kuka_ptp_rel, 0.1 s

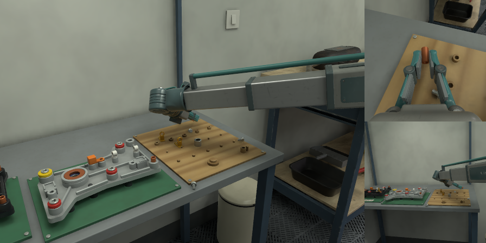R joints 56 79 174 174 -56 -95 -73, 309 -727 42, -80 -30 -53, -35 94 -1, 13. Torso joints 657. Base. Camera 916 139 464, -50 -78 -38, -84 55 -1

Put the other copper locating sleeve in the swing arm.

PTP_REL {A1 -0.30, A2 2.20, A3 -1.3, A4 -1.3, A5 6.65, A6 0.84, A7 1.09}
GRIP(0.0)
